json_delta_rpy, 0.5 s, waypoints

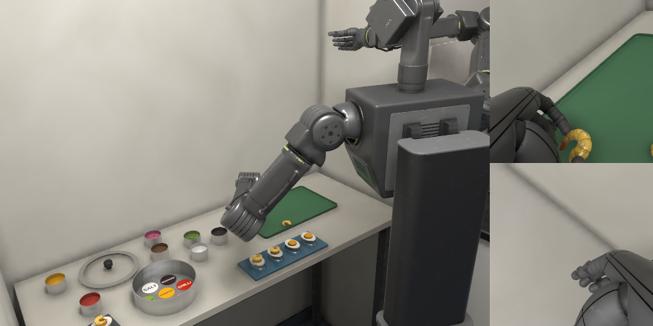R 502 17 655, 51 86 -2, 83 -50 -25, 81, tips 13 -10 103, 18 89 104, 3 90 105, -11 90 102, -24 88 86. L 474 285 76, 2 -30 -95, -100 -8 0, 14, tips 14 -20 91, 15 -57 92, 5 -37 54, -8 -33 50, -18 -33 45. Base. Camera -883 573 871, 90 -16 -40, -20 -98 -6

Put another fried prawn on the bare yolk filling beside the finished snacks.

{"right": {"position": {"x": 0.1, "y": 0.3, "z": -0.1}}, "left": {"position": {"x": -54.3, "y": -18.9, "z": 0.0}, "rotation": {"roll": -0.4, "pitch": 0.0, "yaw": -24.8}, "grip": 0.00, "thumb": {"thumb_x": -0.2, "thumb_y": -2.0, "thumb_z": -1.4}, "index": {"index_x": 0.5, "index_y": 5.4, "index_z": -2.4}, "middle": {"middle_x": 0.0, "middle_y": 0.0, "middle_z": -0.1}, "ring": {"ring_x": -0.1, "ring_y": -0.2, "ring_z": -0.1}, "little": {"little_x": 0.4, "little_y": 0.0, "little_z": -0.1}}, "base": {"forward": 0.1, "left": -0.1, "turn_left": 0.0}}
